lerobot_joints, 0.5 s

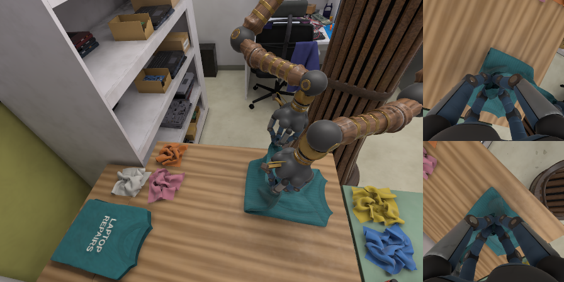R joints 41 47 -105 110 31 -103 -46, 552 -98 1003, 19 -23 -95, -43 85 -29, 5, tips 0 -10 179, 11 5 180, -2 14 176, -15 -1 172. L joints 6 27 -29 81 24 -90 126, 741 6 1004, 15 -28 -95, 15 -94 30, 5, tips 0 10 179, 14 -3 180, -1 -15 175, -16 -1 179. Torso joints 613. Base. Camera 1136 154 1699, -44 -50 -74, -66 74 -11
{"right_j1.pos": 40.9, "right_j2.pos": 47.2, "right_j3.pos": -104.6, "right_j4.pos": 110.2, "right_j5.pos": 30.5, "right_j6.pos": -103.1, "right_j7.pos": -45.9, "right_grip.pos": 3, "right_thumb_x.pos": 0.0, "right_thumb_y.pos": -10.2, "right_thumb_z.pos": 178.8, "right_index_x.pos": 11.5, "right_index_y.pos": 4.8, "right_index_z.pos": 180.2, "right_middle_x.pos": -2.3, "right_middle_y.pos": 14.5, "right_middle_z.pos": 175.7, "right_ring_x.pos": -14.9, "right_ring_y.pos": -0.6, "right_ring_z.pos": 172.3, "left_j1.pos": 5.8, "left_j2.pos": 27.0, "left_j3.pos": -29.2, "left_j4.pos": 81.2, "left_j5.pos": 24.5, "left_j6.pos": -89.8, "left_j7.pos": 125.7, "left_grip.pos": 3, "left_thumb_x.pos": 0.0, "left_thumb_y.pos": 9.7, "left_thumb_z.pos": 178.7, "left_index_x.pos": 13.7, "left_index_y.pos": -3.1, "left_index_z.pos": 180.4, "left_middle_x.pos": -1.0, "left_middle_y.pos": -15.0, "left_middle_z.pos": 175.1, "left_ring_x.pos": -15.6, "left_ring_y.pos": -1.4, "left_ring_z.pos": 179.3, "t1.pos": 612.9, "forward.pos": 0.0, "left.pos": 0.0, "turn_left.pos": 0.0}

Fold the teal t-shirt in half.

{"right_j1.pos": 29.4, "right_j2.pos": 43.5, "right_j3.pos": -108.3, "right_j4.pos": 103.2, "right_j5.pos": 19.5, "right_j6.pos": -107.2, "right_j7.pos": -36.3, "right_grip.pos": 0, "right_thumb_x.pos": 0.0, "right_thumb_y.pos": 10.6, "right_thumb_z.pos": 165.5, "right_index_x.pos": -21.7, "right_index_y.pos": 0.1, "right_index_z.pos": 157.5, "right_middle_x.pos": -0.2, "right_middle_y.pos": -7.8, "right_middle_z.pos": 161.1, "right_ring_x.pos": -0.8, "right_ring_y.pos": 0.3, "right_ring_z.pos": 163.7, "left_j1.pos": 13.5, "left_j2.pos": 15.8, "left_j3.pos": -25.3, "left_j4.pos": 86.0, "left_j5.pos": 30.0, "left_j6.pos": -79.5, "left_j7.pos": 112.2, "left_grip.pos": 0, "left_thumb_x.pos": 0.0, "left_thumb_y.pos": -10.8, "left_thumb_z.pos": 165.6, "left_index_x.pos": -19.6, "left_index_y.pos": -0.1, "left_index_z.pos": 157.0, "left_middle_x.pos": 0.0, "left_middle_y.pos": 5.4, "left_middle_z.pos": 161.6, "left_ring_x.pos": 15.6, "left_ring_y.pos": 0.3, "left_ring_z.pos": 158.8, "t1.pos": 612.9, "forward.pos": 0.0, "left.pos": 0.0, "turn_left.pos": 0.0}
